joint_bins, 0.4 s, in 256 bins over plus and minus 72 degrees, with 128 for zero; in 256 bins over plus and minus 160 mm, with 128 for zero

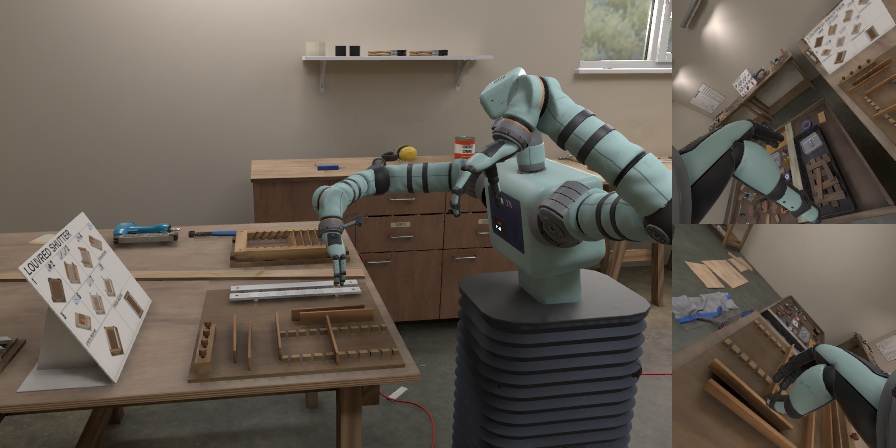R joints 85 47 -68 89 -93 66 128, 528 -26 918, 0 2 -100, 5 100 2, 15, tips 13 26 104, 20 53 106, 5 53 106. L joints 150 117 -90 127 146 -131 105, 343 375 1200, 0 0 -100, -94 -34 1, 81, tips 13 10 103, 18 -89 104, 3 -90 105. Torso joints 199. Base. Camera 709 1282 1441, -13 -95 -28, -99 13 0

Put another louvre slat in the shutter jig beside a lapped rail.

124 118 123 119 126 125 122 47 128 128 128 128 128 128 128 128 128 128 128 128 128 128 128 128 255 128 128 128 128 128 128 128 128 128 128 128 128 128
